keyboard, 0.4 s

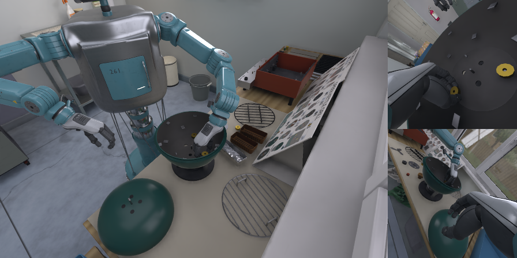R -339 489 461, 10 99 -2, 98 -10 -20, 33, tips 15 23 124, 23 71 125, 7 71 125. L 14 590 488, 6 100 -4, 77 -2 64, 17, tips 16 -32 124, 24 -63 125, 6 -65 124. Base. Camera 1492, -4 68 73, 100 5 0

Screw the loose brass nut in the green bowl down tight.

R> x1 L> a1 s1 e7 z3 thumb 1 12 3 index 1 -8 2 middle 0 -8 2
